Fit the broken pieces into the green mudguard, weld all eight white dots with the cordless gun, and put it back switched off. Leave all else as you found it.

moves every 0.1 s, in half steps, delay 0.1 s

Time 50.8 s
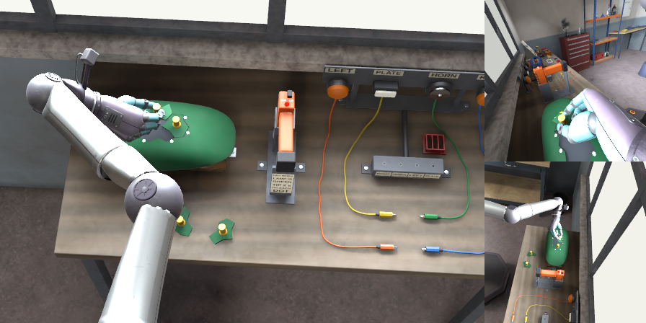C565 R454871454554569548569497428002t515535624i516560625m506544573r490540564l479539558e458817379

R491538506
R498528500
R502514500502502500500
hold
R501502498
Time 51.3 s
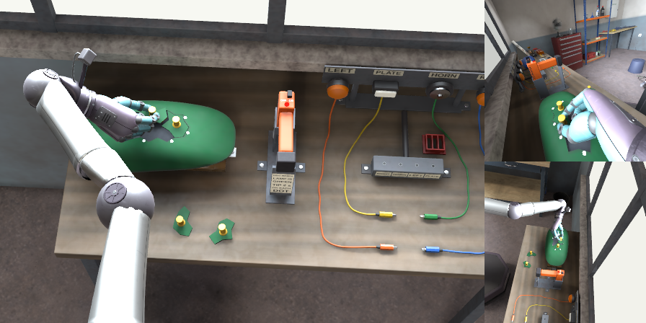C565 R453875455555569547567497426002t515535624i516560625m506544573r490540564l479539558e450821379

hold
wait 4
R503498497
R505498497
hold
hold
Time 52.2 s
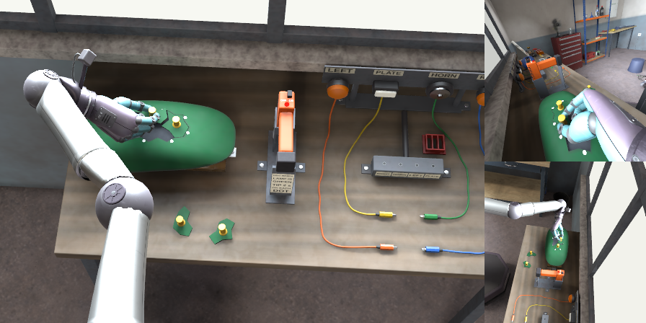C565 R453876455555569547567497425002t515535624i516560625m506544573r490540564l479539558e451821379

hold
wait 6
R501498498498502499500
R501500498498506499500
R501502498
hold
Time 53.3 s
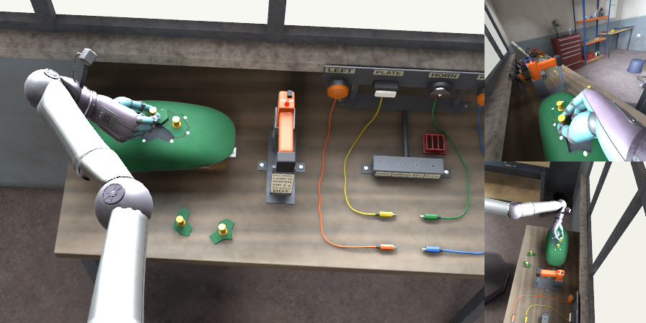C565 R453876455557569545565496424002t515535624i516560625m506544573r490540564l479539558e448822379

R501504498
hold
R501504496
hold
R503502497
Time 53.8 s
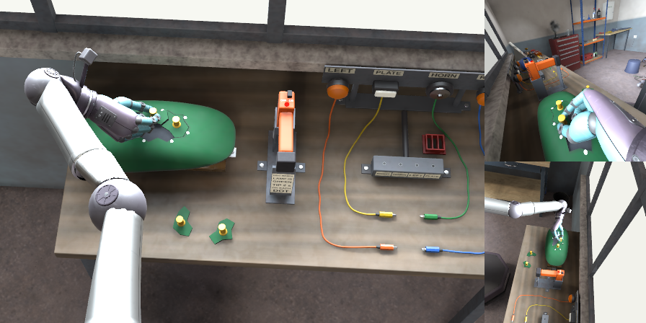C565 R453877455557569544565495424002t515535624i516560625m506544573r490540564l479539558e447823379

R503502497
R504502499
hold
hold
hold
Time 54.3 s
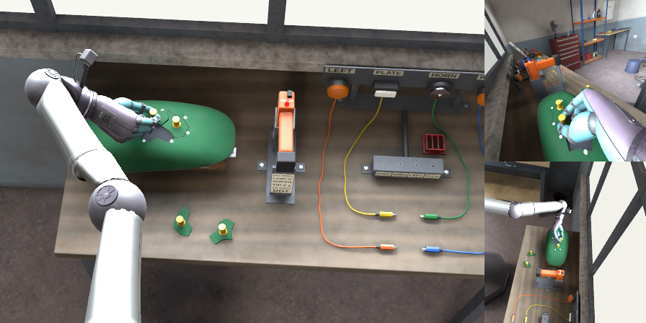C565 R454877455557569544565495424002t515535624i516560625m506544573r490540564l479539558e447823379

R501498498
R501496498
R501492498
R501488498
R503488497
R503488497
